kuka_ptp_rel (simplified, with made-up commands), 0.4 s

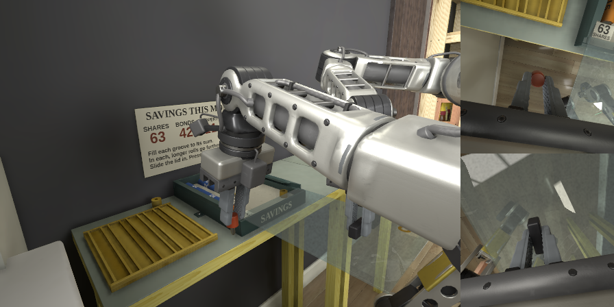R joints 100 -9 -106 95 -81 72 44, 301 118 861, -1 0 -100, 84 -54 -1, 16. L joints 69 46 -59 95 74 -93 11, 513 219 916, 18 -12 -97, -54 -84 1, 19. Torso joints 360. Base. Camera 385 593 1125, 31 -92 -25, -95 -31 -5

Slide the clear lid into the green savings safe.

R: PTP_REL {A1 -0.40, A2 3.12, A3 -0.69, A4 -0.83, A5 -0.05, A6 0.03, A7 -3.95}
R: GRIP(0.0)
L: GRIP(0.0)
